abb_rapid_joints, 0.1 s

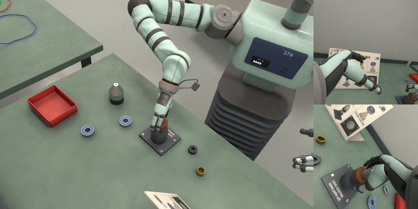R joints 76 85 -67 127 80 -77 92, 487 -260 105, 0 0 -100, 100 -1 0, 58, tips 13 4 105, 20 75 105, 5 74 106. L joints 70 53 -18 102 101 -76 90, 563 96 349, 0 -84 -55, -100 5 -8, 81, tips 13 10 103, 18 -89 104, 3 -89 105. Torso joints 223. Base. Camera 993 -79 806, -61 -25 -75, -46 88 8
T_ROB_R: MoveAbsJ [75.8,85.3,-67.4,127.1,80.0,-77.2,91.8], vmax, fine, tool0;
T_ROB_R: g_MoveTo 57.9;
T_ROB_R: Set_thumb [12.6,4.2,104.5];
T_ROB_R: Set_index [19.8,74.9,105.1];
T_ROB_R: Set_middle [5.5,74.3,105.7];
T_ROB_L: MoveAbsJ [69.9,52.6,-18.1,101.8,100.6,-76.4,90.4], vmax, fine, tool0;
T_ROB_L: g_MoveTo 80.6;
T_ROB_L: Set_thumb [12.7,10.3,103.3];
T_ROB_L: Set_index [17.8,-89.0,104.3];
T_ROB_L: Set_middle [3.4,-89.5,105.3];
Set_torso [222.8];
Set_base [0.0,0.0,0.0];

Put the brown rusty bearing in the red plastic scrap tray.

T_ROB_R: g_MoveTo 44.4;
T_ROB_R: Set_thumb [12.6,12.2,104.5];
T_ROB_R: Set_index [19.8,65.9,105.1];
T_ROB_R: Set_middle [5.5,66.3,104.7];
Set_base [0.0,0.1,0.0];
